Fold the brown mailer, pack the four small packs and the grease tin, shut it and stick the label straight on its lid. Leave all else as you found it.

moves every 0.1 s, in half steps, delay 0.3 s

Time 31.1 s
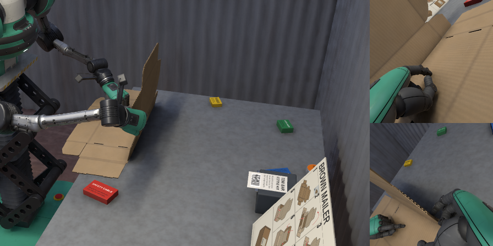C532 R463696574462551577591534523033t515513624i515579625m506544575r490540566l479539559e378681539 L448739639515596476434528570000t533422594i529389621m506460564r490462559l478462554e367696728

R447528509492460493500
R491508501498490501500i500499500 Li497523506
R532486494505520506500 Li497524506
R562472490510542510500
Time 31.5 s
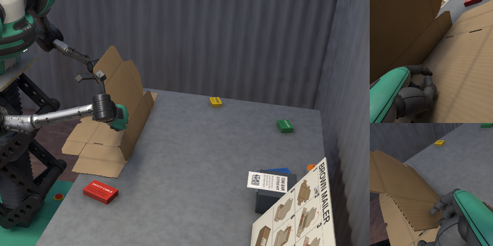C532 R445701575443564551579526555033t515513624i515579625m506544575r490540566l479539559e372682536 L448739639515596476434528569000t533422594i529389621m506460564r490462559l478462554e367696728

R577472490512552516500i500501500
R585480490513554521500 Li497524505
R585492490514554522500 L495524506
R581508493515554524500i500501501
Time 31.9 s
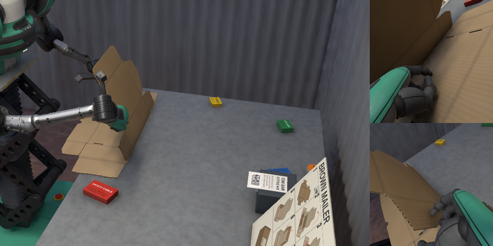C532 R449699574446561558583527549033t515513624i515578625m506544575r490540566l479539559e374682537 L448739639515596476434528569000t533422594i529389621m506460564r490462559l478462554e367696728

R577520493514554527500
R574526493510552527500
R565530484505544524500m500500499 L493524508
R553534471503530518500
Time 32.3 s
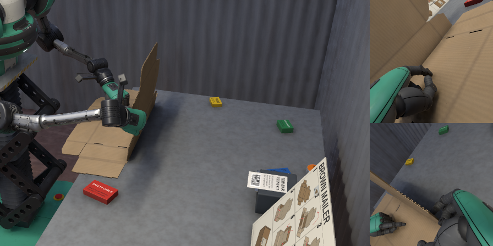C532 R467697573465547581591538517034t515513624i515580625m506544575r490540566l479539559e380681540 L449739639515596476434528569000t533422594i529390621m506460564r490462559l478462554e367696728

R536540454501518509500
R517542443
R501544437
R491548437
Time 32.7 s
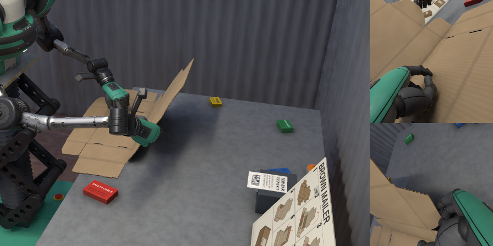C532 R482702570485537592585553492034t515513624i515580626m506544574r490540566l479539559e385680544 L448739639515596476434527570000t533422594i529390621m506460564r490462559l478462554e367696728

R490538453
R496518478 Li497523505
hold
hold
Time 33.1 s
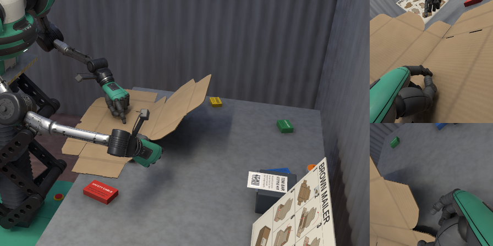C532 R483712556488537592584554490034t515513624i515580626m506544574r490540566l479539559e389675543 L448739639515596477434527570000t533422594i529390621m506460564r490462559l478462554e367696728

hold
R501500502
Rt504502501i500504499m500500501
Rt528516499i501521497m499499515r500499505l500500501
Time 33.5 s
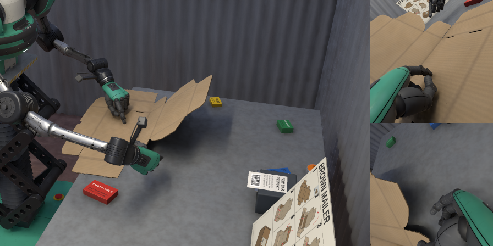C532 R482714553488537592584553490034t515513624i515580626m506544574r490540566l479539559e390674543 L448739639515596477434527570000t533422594i529390621m506460564r490462559l478462554e367696728

Rt549539487i505543488m497528546r498507532l500499513
Rt550560469i508549479m497581545r494547553l493521540
Rt522569456i508536480m499602515r491592534l481564538
Rt493557460i507519486m501579487r490594501l480581512
Rt484533477i504509492r499561479l484560489
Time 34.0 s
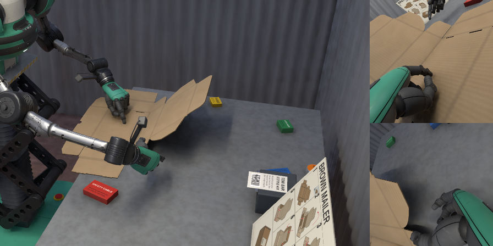C532 R482714553488537592584553489032t532521625i515593625m506542583r490539569l479539560e390675543 L448739639515596477434527570000t533422594i529390621m506460564r490462559l478462554e367696728

Rt489512492i503503497m500507494r502518489
Rt496497506i502494505m500477514r503496503l498503497
Rt493488514i503486512m500420512r504447520l503477513
Rt484482517i502475518m501397473r506406494l514435507
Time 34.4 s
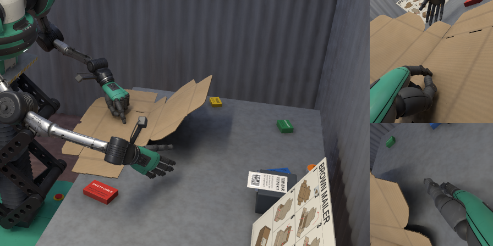C532 R482714553488537592584553489030t566596579i525637603m504644611r480631609l460607598e390675543 L448739639515596477434527570000t533422594i529390621m506460564r490462559l478462554e367696728

Rt478482513m501421445r507410455l520423474
Rt482488506m501469448r501449441l515445453
Rt489493503i500493503r500488462l508482458 Li496523505
Rt495498500m500500493r501499488
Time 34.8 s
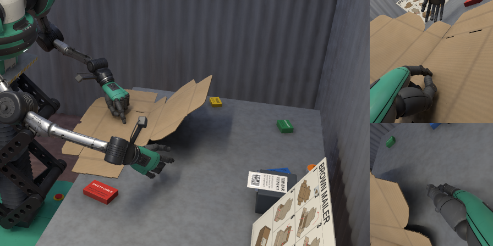C532 R482714553488537592584553489000t552592589i529626613m505570620r489588620l463591603e390675543 L448739639515596477434527570000t533422594i529390621m506460564r490462559l478462554e367696728

Rt499498501m500501495r500501494l501501495
R484506502500496507500
R452516503501488514500t500498500m500501497r500500498 Li497523505
R428522503500482520500r500500499
